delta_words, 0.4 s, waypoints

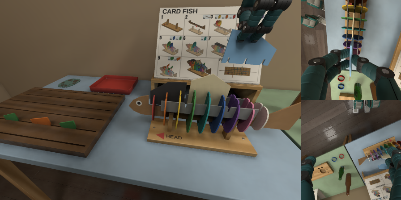R 276 -200 -15, 0 100 0, -85 0 53, 126, tips 0 -75 146, 12 74 147, -12 74 147. L 187 15 267, -2 100 -6, 17 6 98, 0, tips 0 8 145, 12 -7 146, -12 -7 146. Base. Head 32 32. Camera 284, 0 53 85, 100 0 0

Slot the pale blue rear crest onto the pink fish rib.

R right 0 tipaway 0 L right 42 down 54 near 11 tipright 1 open 1t500487494i500510496m500511495 B500500500 E499500
